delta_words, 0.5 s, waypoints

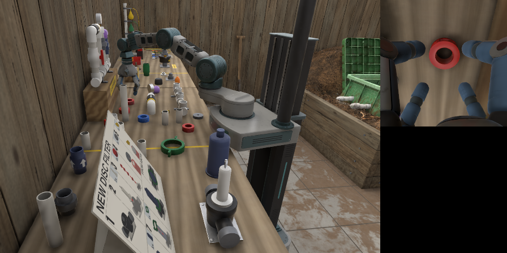R -339 478 1471, 0 100 0, -82 0 57, 76, tips 0 -47 158, 47 0 158, 0 47 158, -47 0 157. Base. Camera 558, 2 43 90, 100 -4 0

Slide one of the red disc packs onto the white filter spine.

R left 3 down 32 near 2 close 9t500502500i498500500m500497500r502500500 B500500500
